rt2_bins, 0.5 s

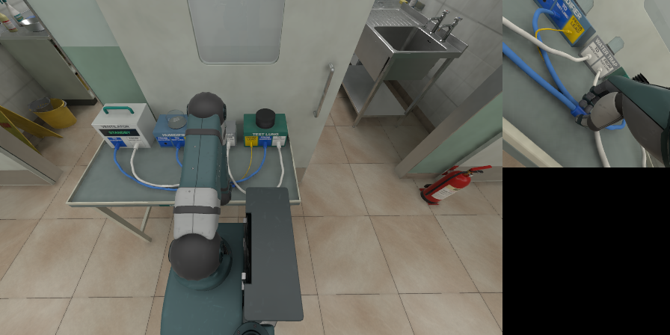R 66 -403 26, -8 -21 -97, 9 -98 20, 15, tips 15 33 124, 24 65 126, 6 61 125. Base. Head -90 54. Camera -60 100 885, 0 -58 -81, -100 0 0

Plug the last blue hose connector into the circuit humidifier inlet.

0 128 131 130 128 128 128 253 128 128 128 128 128 128 129 127 128 128 128 128 128 128
